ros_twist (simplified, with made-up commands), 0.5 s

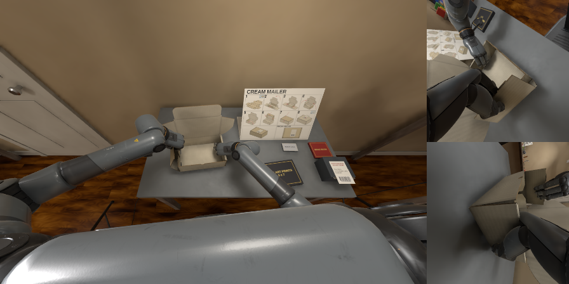R 515 -96 803, 62 0 -78, 0 100 -1, 4, tips 15 37 123, 24 57 124, 6 58 123, -14 58 120. L 482 152 918, 27 33 -91, -2 94 33, 1, tips 16 -35 123, 24 -53 124, 6 -53 125, -13 -54 122. Base. Head -6 58. Camera 118 -6 1524, 53 -6 -85, -10 -99 0

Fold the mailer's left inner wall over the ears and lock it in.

right_twist: {linear: {x: 0.000, y: 0.000, z: 0.000}, angular: {x: 0.00, y: 0.00, z: 0.00}}
right_gripper: {position: 0.000}
right_thumb: {thumb_x: 0.000, thumb_y: 0.000, thumb_z: 0.000}
right_index: {index_x: 0.000, index_y: 0.000, index_z: 0.000}
right_middle: {middle_x: 0.000, middle_y: 0.000, middle_z: 0.000}
right_ring: {ring_x: 0.000, ring_y: 0.000, ring_z: 0.000}
left_twist: {linear: {x: -0.015, y: 0.097, z: 0.025}, angular: {x: -0.61, y: -0.04, z: 0.01}}
left_gripper: {position: 0.017}
left_thumb: {thumb_x: 0.000, thumb_y: 0.021, thumb_z: 0.002}
left_index: {index_x: 0.003, index_y: -0.027, index_z: 0.001}
left_middle: {middle_x: 0.000, middle_y: -0.023, middle_z: 0.001}
left_ring: {ring_x: -0.003, ring_y: -0.024, ring_z: -0.002}
cmd_vel: {linear: {x: 0.000, y: 0.000}, angular: {z: 0.000}}
head: {pan: 0.00, tilt: 0.00}
